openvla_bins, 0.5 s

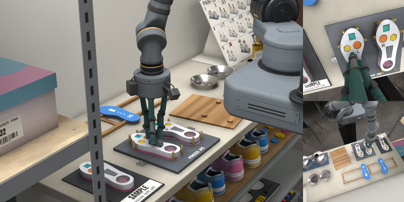R 6 101 1449, 2 91 41, 12 -41 91, 22. Camera 740, -2 -91 -41

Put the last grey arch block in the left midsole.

128 134 131 128 128 128 34
